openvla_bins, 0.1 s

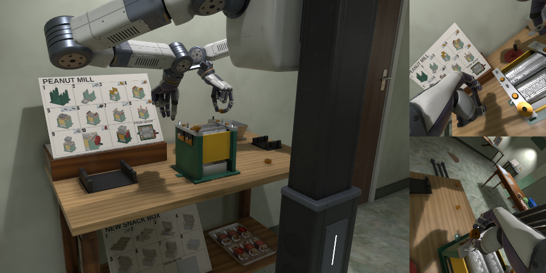R 67 -109 1308, -3 97 22, 94 10 -32, 20, tips 15 28 124, 24 64 125, 6 62 125, -10 43 56, -22 41 51. L -121 -75 1137, -1 96 28, 51 25 -82, 38, tips 15 -20 124, 24 -73 126, 7 -73 126, -10 -40 66, -21 -39 60. Base. Camera 1261, 1 -96 -28

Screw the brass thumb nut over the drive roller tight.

122 131 129 128 122 126 15 128 128 128 128 128 128 128 128 128 128 128 128 128 128 128 145 130 127 128 118 125 100 128 128 128 128 128 128 128 128 128 128 128 128 128 128 128 128 128 128
